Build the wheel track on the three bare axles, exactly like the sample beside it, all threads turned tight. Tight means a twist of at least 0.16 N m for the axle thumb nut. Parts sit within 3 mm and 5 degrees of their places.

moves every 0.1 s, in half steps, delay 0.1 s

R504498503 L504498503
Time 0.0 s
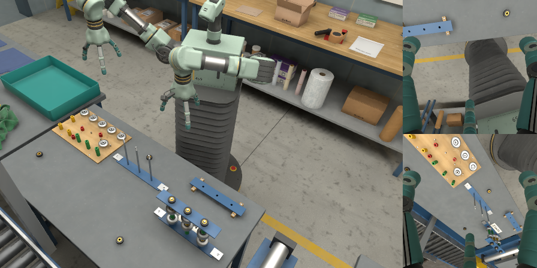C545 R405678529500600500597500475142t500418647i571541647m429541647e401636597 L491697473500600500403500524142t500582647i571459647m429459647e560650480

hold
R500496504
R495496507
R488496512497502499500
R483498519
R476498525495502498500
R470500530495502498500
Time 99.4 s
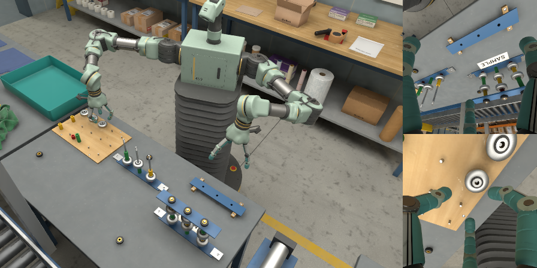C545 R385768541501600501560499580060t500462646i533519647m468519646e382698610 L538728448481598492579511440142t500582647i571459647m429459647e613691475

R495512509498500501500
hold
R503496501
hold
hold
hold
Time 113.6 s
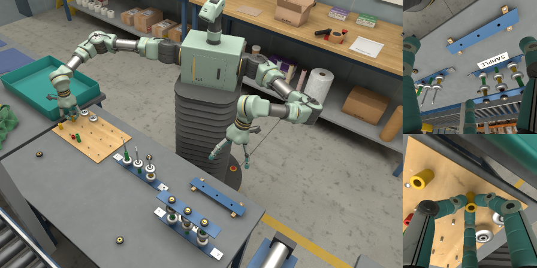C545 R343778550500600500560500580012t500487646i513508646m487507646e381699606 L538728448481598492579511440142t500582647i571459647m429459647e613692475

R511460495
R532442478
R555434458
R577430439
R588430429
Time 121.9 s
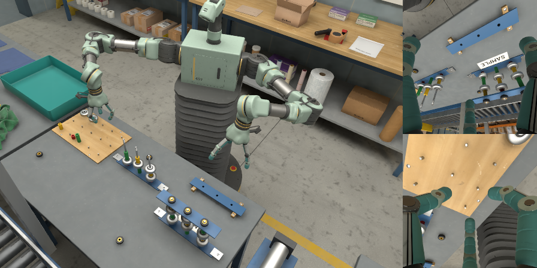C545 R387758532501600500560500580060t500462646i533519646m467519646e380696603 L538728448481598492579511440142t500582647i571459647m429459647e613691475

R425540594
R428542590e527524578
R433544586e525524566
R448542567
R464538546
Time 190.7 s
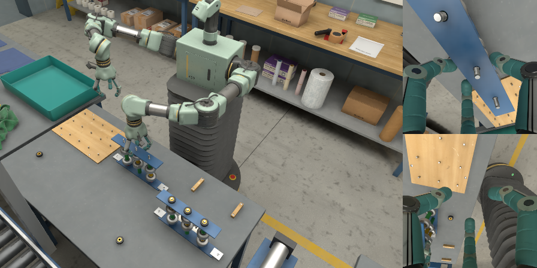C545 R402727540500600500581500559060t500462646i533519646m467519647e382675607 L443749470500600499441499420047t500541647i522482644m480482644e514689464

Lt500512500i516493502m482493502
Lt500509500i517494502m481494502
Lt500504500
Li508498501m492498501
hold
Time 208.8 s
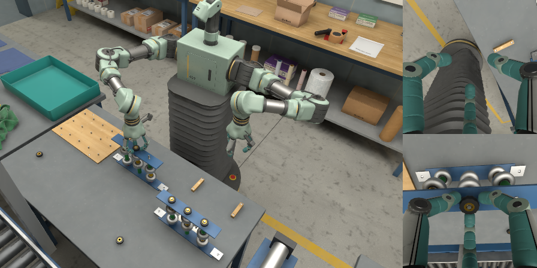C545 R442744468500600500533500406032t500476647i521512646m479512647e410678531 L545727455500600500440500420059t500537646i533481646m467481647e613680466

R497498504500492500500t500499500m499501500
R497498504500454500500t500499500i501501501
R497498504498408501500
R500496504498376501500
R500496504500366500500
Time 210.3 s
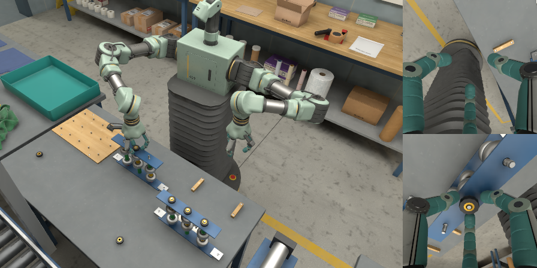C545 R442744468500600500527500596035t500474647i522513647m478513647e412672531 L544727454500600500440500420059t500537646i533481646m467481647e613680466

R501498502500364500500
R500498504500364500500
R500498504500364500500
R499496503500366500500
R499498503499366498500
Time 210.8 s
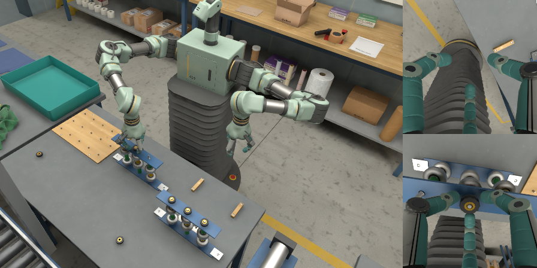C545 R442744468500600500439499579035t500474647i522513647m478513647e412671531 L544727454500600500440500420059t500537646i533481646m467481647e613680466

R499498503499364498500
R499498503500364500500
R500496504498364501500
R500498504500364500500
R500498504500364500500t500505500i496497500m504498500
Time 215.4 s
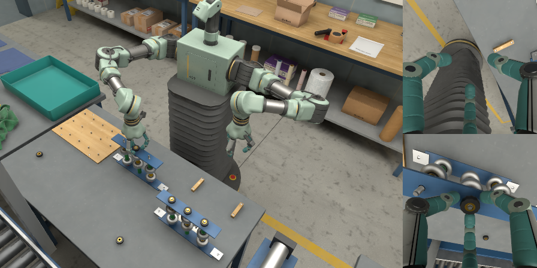C545 R442745468500600500580500440035t500475646i522513647m478513647e410677531 L544727454500600500440500420059t500537646i533481646m467481647e613680466

R501498502500354500500
R499498503500354500500
R499498503500354500500
R500496504500354500500
R500498504500356500500
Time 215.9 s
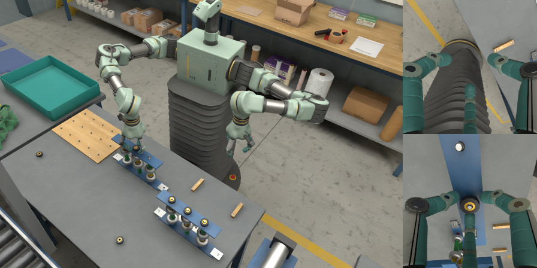C545 R442745468500600500593500536035t500474646i522513647m478513647e411674531 L544727454500600500440500420059t500537646i533481646m467481647e613680466

R500496504500354500500
R499498503500354500500
R499496503500354500500
R499498503500354500500
R499498503500354500500
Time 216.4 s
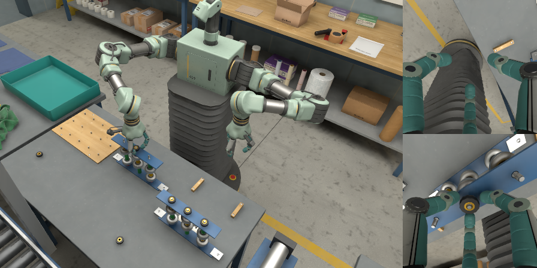C545 R442745468500600500508500600035t500474646i522513647m478513647e412672531 L544727454500600500440500420059t500537646i533481646m467481647e613680466

R500498504500354500500
R499496503499354498500
R499496503499354498500
R499498503500354500500
R500498504498356501500
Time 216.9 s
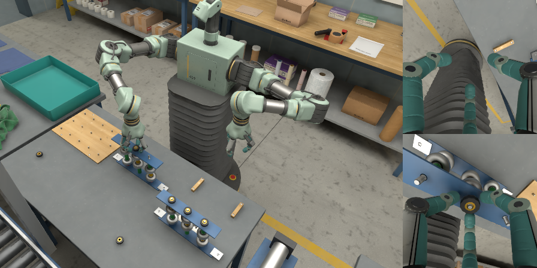C545 R442745468500600500414500551035t500474646i522513647m478513647e413670531 L544727454500600500440500420059t500537646i533481646m467481647e613680466

R500498504498354501500
R500498504500354500500t500504500i496498500m504498500
R499498503500354500500i496497500
R501498502500354500500t500504500i496497500m505497500
R499496503500354500500t500504500i495497500m505497500
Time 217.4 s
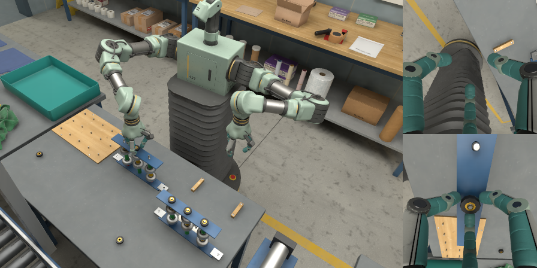C545 R442745468500600500417500444030t500477646i520512647m480511647e413669531 L544727455500600500440500420059t500537646i533481646m467481647e613680466

R500496504500370500500t500501500i499499499m502499499
R500496504500454500500t500504498i494496497m507497496
R500498504500550500500t500507496i489493494m512495494
R499498503500620500500t500507497i490493495m511495495
R499496503500642500500t500506498
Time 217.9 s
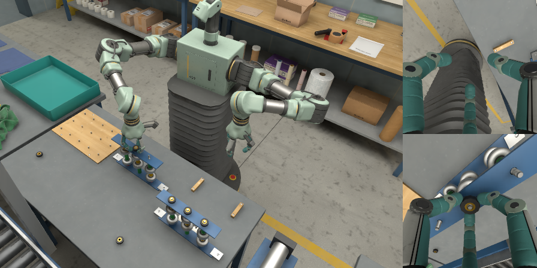C545 R442745468500600500455500411024t500480646i518510646m483511646e413669531 L544727454500600500440500420059t500537646i533481646m467481647e613680466

R500496504500646500500t500506498i489495495
R500496504500646500500t500507497i488495494m510493495
R502496504500646500500t500509496i486494493m512492494
R501496502500646500500i485494493
R500496504498646501500
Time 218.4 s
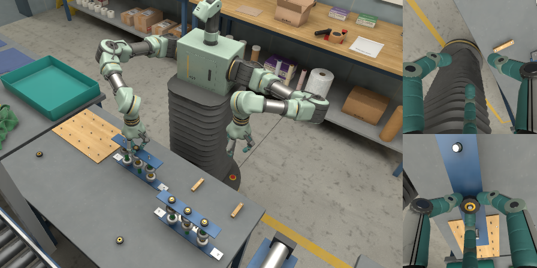C545 R442745468500600500400500490024t500480646i518509646m483510646e413670531 L544727454500600500440500420059t500537646i533481646m467481647e613680466

R500496504498646501500
R500496504498646501500m513492493
R500496504499646498500
R500496504499646498500
R500496504499646498500
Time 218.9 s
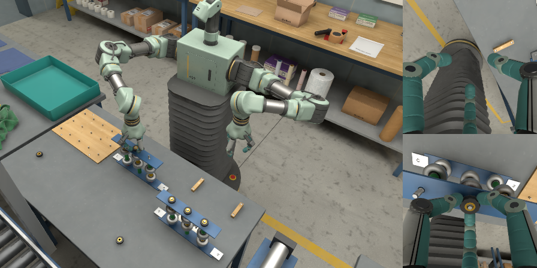C545 R442745468500600500458500591024t500480646i518510646m483510646e412671531 L545727454500600500440500420059t500537646i533481646m467481647e613680466

R500496504500646500500
R500496504500646500500
R500494504500646500500
R500494504500646500500
R500494504500646500500
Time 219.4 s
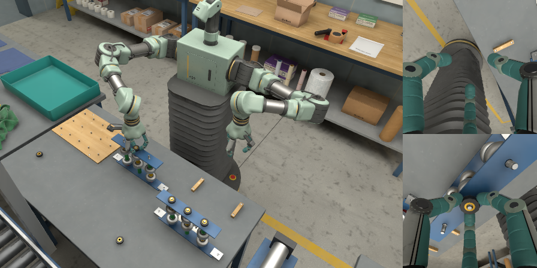C545 R442745468500600500554500584024t500480646i517510646m483510646e411673531 L544727454500600500440500420059t500537646i533481646m467481647e613680466

R499496503500648500500e503506496
R499496503499648498500
R500494504499646498500
R500494504500646500500
R500494504500646500500t500507497i490496495m510494495
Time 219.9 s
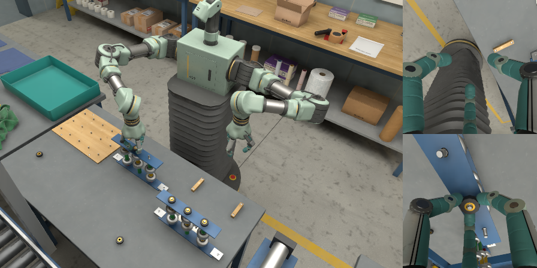C545 R442745468500600500599500487024t500480646i517510646m483510646e411675531 L545727455500600500440500420059t500537646i533481646m467481647e613680466

R500494504500646500500t500502499i497498499m504498499
R500494504499638498500t500499500i501500500m499500500
R500496504500596500500t500498500i502501500m498501500
R499496503500548500500t500497500i502502499m497501499
Rt500497500i502502500
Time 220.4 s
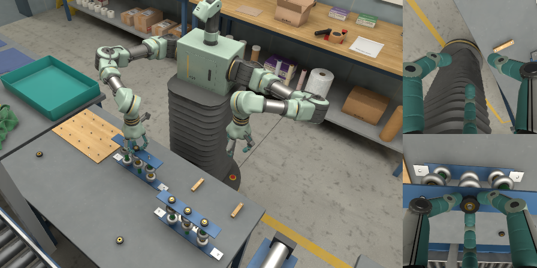C545 R442745468500600500539500408028t500478646i519510647m481511647e410677531 L544727455500600500440500420059t500537646i533481646m467481647e613680466

Rt500498500 L499498503
Ri502501500m498501500
R500498504500492500500t500499500
R500498504500454500500
R500498504500410500500i501501500
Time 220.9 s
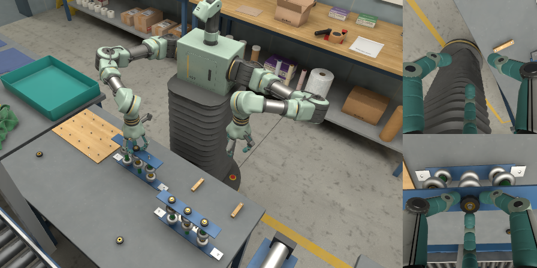C545 R442745468500600500536500407034t500475646i522512646m478512646e410678531 L544727455500600500440500420059t500537646i533481646m467481647e613680466

R499498503500378500500
R499498503500366500500
R501498502500364500500
R500498504500364500500
R500496504500364500500
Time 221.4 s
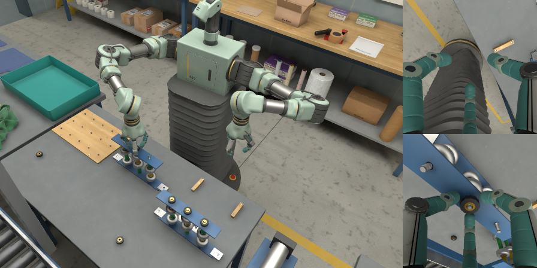C545 R442745468500600500597500474035t500475646i522513646m478513646e411675531 L544727455500600500440500420059t500537646i533481646m467481647e613680466

R500496504500364500500
R500498504500364500500
R501498502499366498500
R499498503500366500500
R499496503500366500500
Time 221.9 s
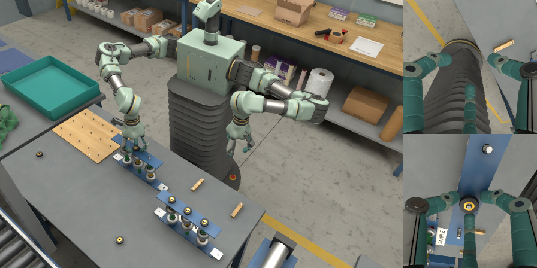C545 R442745468500600500571500570035t500475646i522513646m478513646e412673531 L544727455500600500440500420059t500537646i533481646m467481647e613680466

R499496503498364501500
R499498503500364500500
R500498504500364500500
R500498504500364500500
R499496503499364498500
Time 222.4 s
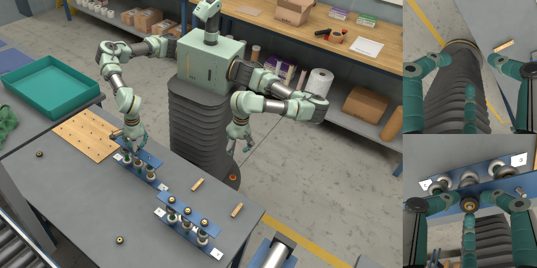C545 R442745468500600500476500597035t500475646i522513646m478513646e412671531 L544727455500600500440500420059t500537646i533481646m467481647e613680466

R499498503500364500500
R499498503500364500500
R500498504498364501500
R500496504500364500500
R500496504500366500500t500503500i497498500m503499500
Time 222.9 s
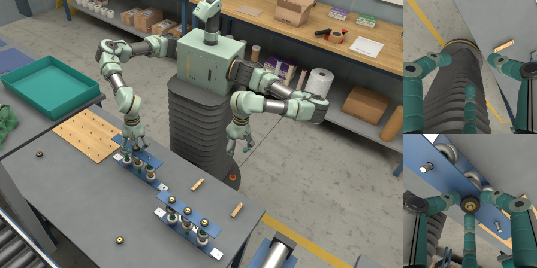C545 R442745468500600500404500527035t500475646i522513646m478513646e413670531 L544727455500600500440500420059t500537646i533481646m467481647e613680466

R499498503500366500500m504498500
R499498503500364500500t500504500i496498500
R499498503500364500500t500504500i496498500m504498500
R499498503500380500500i496498500m504498500
R499498503500458500500t500501500i501500500m500501500
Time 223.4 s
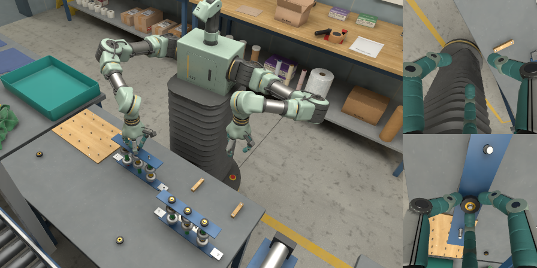C545 R442745468500600500428500431027t500479646i519512647m481511647e413668531 L544727455500600500440500420059t500537646i533481646m467481647e613680466

R500498504500546500500t500506498i492494496m509496496
R500498504500610500500t500513494i483489490m518491490
R499498503500632500500t500518490i476486485m524485485
R499496503499634498500t500517491i476488486m522485486
R499496503499636498500m521485487
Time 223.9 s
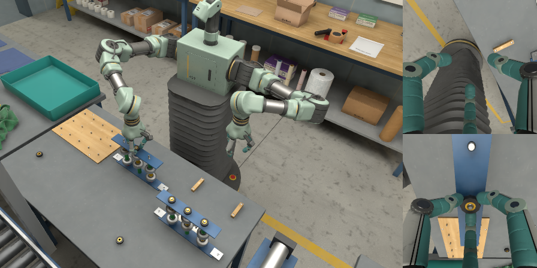C545 R442745468500600500405500470023t500481645i518509646m484511646e413669531 L544727454500600500440500420059t500537646i533481646m467481647e613680466

R500496504500636500500i476490487m520485487
R500496504500636500500
R500496504500634500500
R500496504500634500500
R500496504500636500500
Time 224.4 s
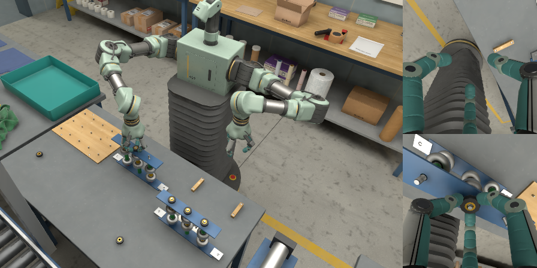C545 R442745468500600500425500567023t500481645i517509646m483510646e412670531 L544727454500600500440500420059t500537646i533481646m467481647e613680466

R500496504500636500500
R500496504500636500500
R500496504500636500500
R500496504500636500500
R500496504500636500500
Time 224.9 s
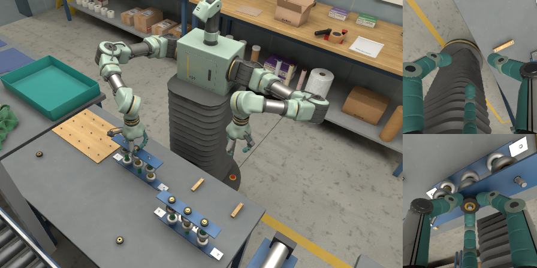C545 R442745468500600500520500598023t500481645i517509646m483510646e412672531 L544727454500600500440500420059t500537646i533481646m467481647e613680466

R502496504500634500500
R502496504500634500500
R502494504500634500500
R500494504500634500500
R500496504500624500500
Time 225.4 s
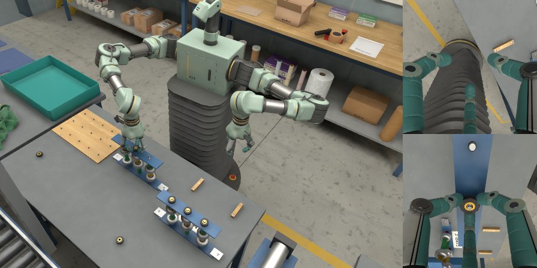C545 R442745468500600500594500533023t500481646i517509646m483509646e411674531 L544727455500600500440500420059t500537646i533481646m467481647e613680466

R500496504500614500500
R500496504500606500500i476492487m520484487
R500494504500604500500
R503494505499604498500i474495487m517481487
R502494504500604500500i474497487m516478486
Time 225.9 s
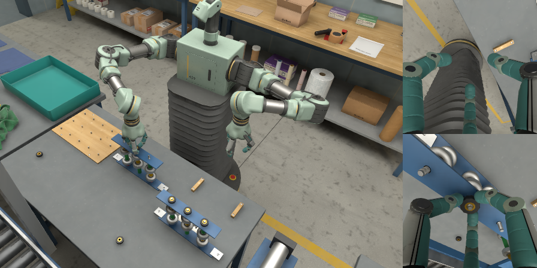C545 R442745468500600500587500450023t500481645i518504645m486515646e411676531 L544727455500600500440500420059t500537646i533481646m467481647e613680466

R499496503500604500500i475501488m515475486
R498496501500598500500i475504489m513472486
R498494501498568501500i475506489m512470485
R492496502498536501500t500514494i484500493m511477490
R492496502t500505498i496499498m505493497
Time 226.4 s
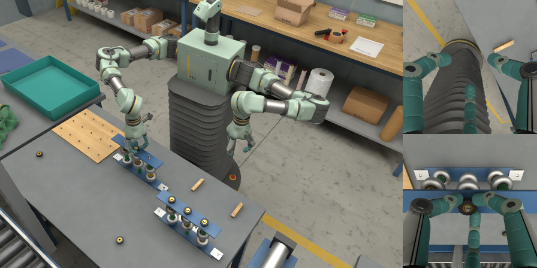C545 R443745468500600500537500407021t500480646i514504644m487517646e410678531 L545727455500600500441500420059t500537646i533481646m467481647e613680466

Rt500500499i502498500m500501500
Rt500498500i502499500m498501500
Rt500497500i502501500m496501500
Rt500496500i502502500m495501500
Rt500494501i505507501m492499501
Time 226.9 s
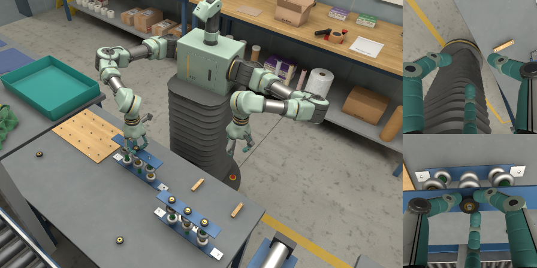C545 R442745468500600500534500406028t500477646i520503645m486519645e410678531 L544727455500600500440500420059t500537646i533481646m467481647e613680466

Rt500496500i506509501m492497501
Ri505510502m494496501
Rt500499500i502506501m496497500
Rm498498500
Ri499500500
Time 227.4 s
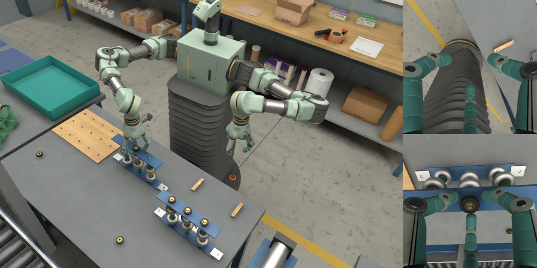C545 R442745468500600500534500406040t500472646i525514647m477515646e410678531 L544727455500600500440500420059t500537646i533481646m467481647e613680466

Rm499499500
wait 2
R499484503t500499500m499500500
R499468503
R499446503
R500436504
R500438504
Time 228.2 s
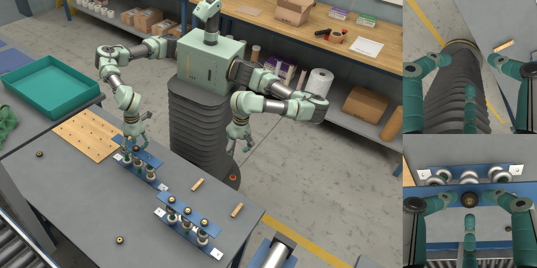C545 R442740468500600500534500406041t500471646i524514646m475514646e410675531 L544727455500600500440500420059t500537646i533481646m467481647e613680466

R500448504
R500468504
hold
hold
hold
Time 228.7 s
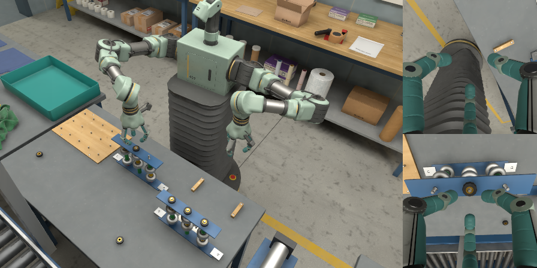C545 R442731468500600500534500406041t500471646i524514646m475514646e411669532 L545727455500600500440500420059t500537646i533481646m467481647e613680466

hold
hold
B500500503
B502498512
B504496526
B506494540
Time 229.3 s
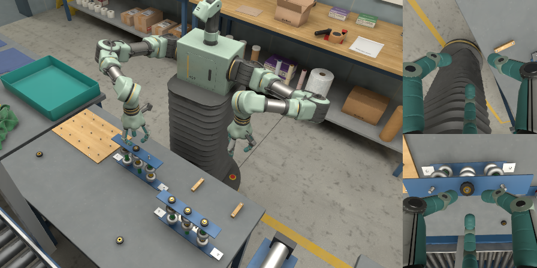C545 R444731467500600500536500407041t500471646i524514646m475514646e412669531 L547727455500600500442500419059t500537646i533481646m467481647e614680467

B507493553
B509492563
B510491572
B511490578
B511490581
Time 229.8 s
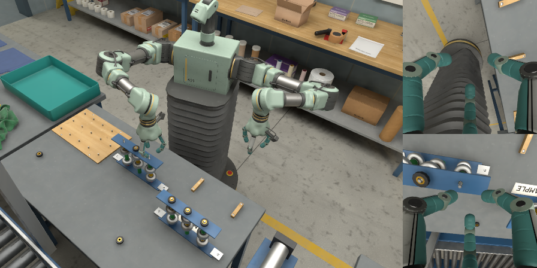C545 R463731451500600500555500416041t500471646i524514646m475514646e417669509 L566727461500600500460500408059t500537646i533481646m467481647e628680484

B512490581
B511490579
B511490574
B509491566
B508493556
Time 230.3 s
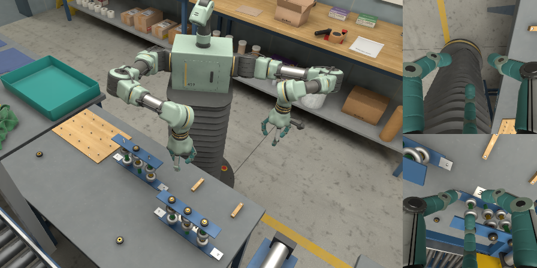C545 R495731436500600500577500436041t500471646i524514646m475514646e436669476 L591727476500600500489500401059t500537646i533481646m467481647e644680520

B506494544
B504496531
B502498516
hold
hold
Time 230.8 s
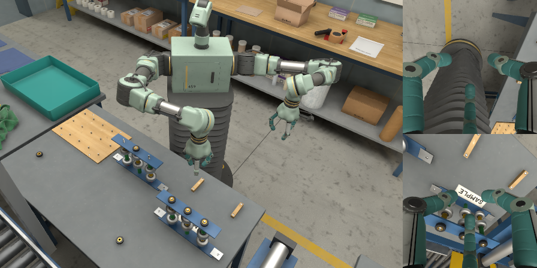C545 R506731433500600500583500444041t500471646i524514646m475514646e444669468 L598727482500600500498500400059t500537646i533481646m467481647e647680531

R493498503 B500500500
R476500509500494500500
R452502516500486500500
R419504526500474500500
R394506533500466500500
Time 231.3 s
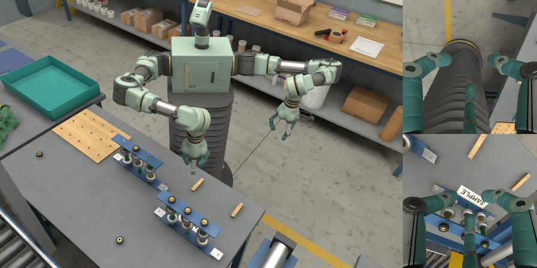C545 R502731435500600500585500448041t500471646i524514646m475514646e441669468 L598727482500600500498500400059t500537646i533481646m467481647e647680531

R377508539500460500500
R371508542500456500500
R371508542500452500500
R371508542500450500500i500501500
R371510542501448502500
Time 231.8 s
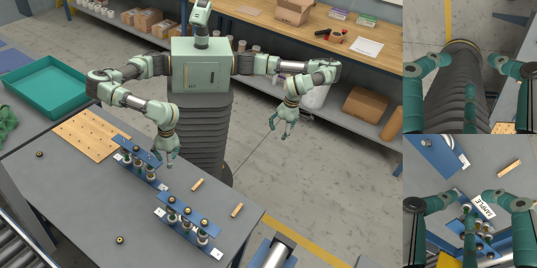C545 R472734444500600499598499482041t500471646i524514646m475514646e410670479 L597727482500600500498500400059t500537646i533481646m467481647e647680531

R370510543501448502500
R370510543501446502500
R371508542500444500500
R371508542500442500500
R371508542501442502500
